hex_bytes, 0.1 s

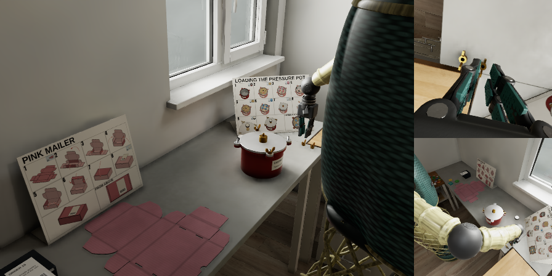R 471 740 1588, 1 100 0, -78 1 62, 20. Base. Camera 810, 0 44 90, 100 0 0

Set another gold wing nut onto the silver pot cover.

7FC800871800800800D23800800800
